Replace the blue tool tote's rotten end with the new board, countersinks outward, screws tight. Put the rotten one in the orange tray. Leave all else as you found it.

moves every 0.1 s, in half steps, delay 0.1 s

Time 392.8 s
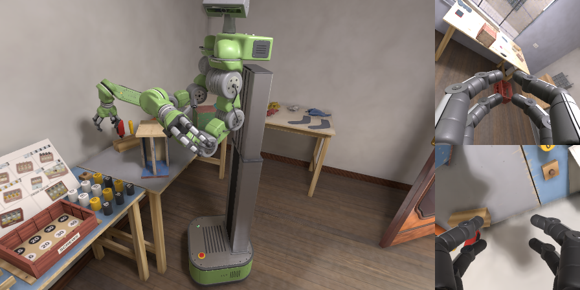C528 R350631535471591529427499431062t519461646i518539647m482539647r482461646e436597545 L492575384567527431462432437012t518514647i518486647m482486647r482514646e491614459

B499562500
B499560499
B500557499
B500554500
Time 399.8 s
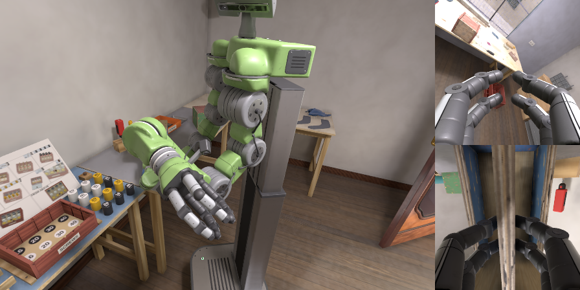C528 R414670527483500599401500483011t519486646i518513646m482513646r482486646e484631497 L505575316567526430462432437012t518514647i518486647m482486647r482514646e502615393

Rt500536475
hold
R501496503498502499500
R500486511492502499500
R498472523484500498500
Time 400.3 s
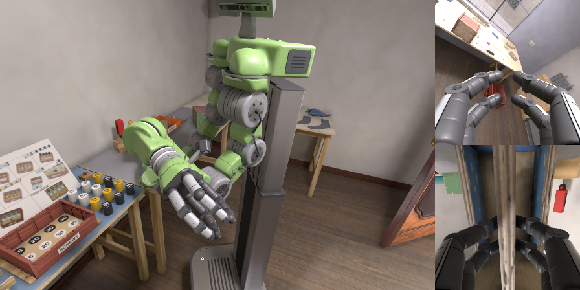C528 R414670528483501599401500483011t519487645i518513646m482513646r482487646e484631497 L505575316567526430462432437012t518514647i518486647m482486647r482514646e502615393

R495456539473500497500
R495450551468500495500
R493450557466500494500
R494454559466500494500
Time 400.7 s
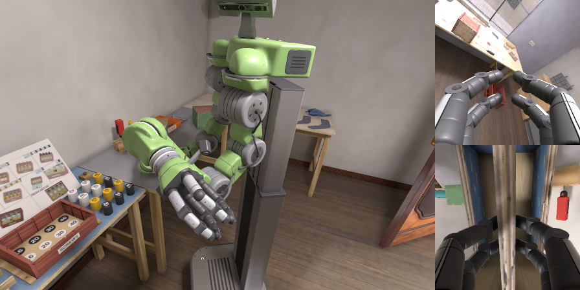C528 R413662536484521596401500483011t519487645i518513646m482513645r482487646e492632502 L505575316567526430462432437012t518514647i518486647m482486647r482514646e502615393

R493458561466500494500
R493462563466500494500
R492468565466500494500
R491472567468500495500
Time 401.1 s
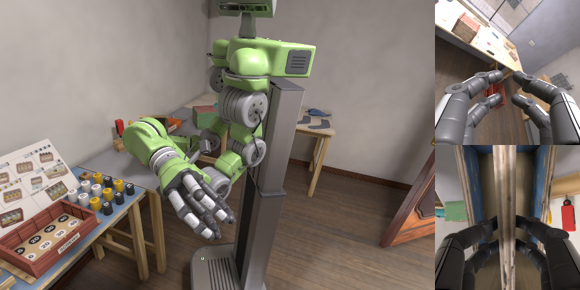C528 R410655548485546588401500483011t519487645i518513646m482513645r482487646e496630506 L505575316567526430462432437012t518514647i518486647m482486647r482514646e502615393

R493476569468500495500
R493480569466502494500
R492484571466502494500
R492488571466500494500
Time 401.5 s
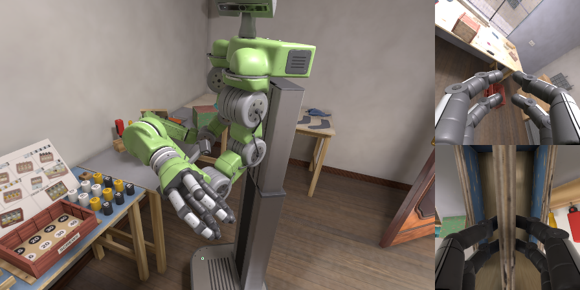C528 R408651560487564576401500483011t519487645i518513646m482513646r482487646e492628508 L505575316567526430462432437012t518514647i518486647m482486647r482514646e502615393

R493494569466500494500
R493498569466502494500
R491502567466502494500
R491508567466500494500
